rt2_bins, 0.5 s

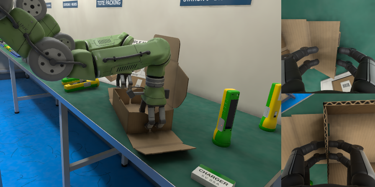R 479 -126 22, 0 -1 -100, 0 100 -1, 0, tips 18 -8 129, 18 6 129, -18 7 130, -18 -8 130. L 481 280 18, -1 -14 -99, 0 99 -14, 46, tips 18 31 132, 18 -31 131, -18 -31 131, -18 31 131. Base. Camera 222 -737 355, 31 90 -31, 95 -30 7

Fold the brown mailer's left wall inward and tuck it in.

0 128 128 128 128 128 128 255 128 128 128 128 128 128 128 128 128 128 128 128 128 83 178 128 128 128 161 128 128 128 128 128 128 128 128 128 128 128 128 128 128 128
